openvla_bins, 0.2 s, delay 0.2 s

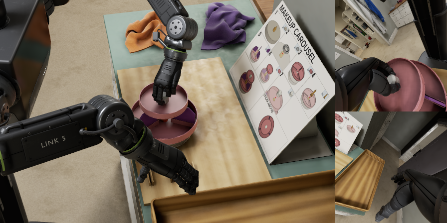R -2 131 1045, 0 71 70, 100 6 -5, 81, tips 13 -10 103, 18 89 104, 3 90 105, -11 90 102, -24 88 86. L -13 -44 1554, 0 71 71, 43 -64 64, 21, tips 17 -24 104, 20 -57 105, 4 -59 105, -8 -35 48, -18 -35 43. Base. Camera 1205, 0 -71 -70

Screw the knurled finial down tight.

128 128 128 128 128 128 255 128 128 128 128 128 128 128 128 128 128 128 128 128 128 128 128 128 128 128 133 133 0 127 128 128 129 127 128 128 129 127 128 127 127 128 128 128 128 128 128
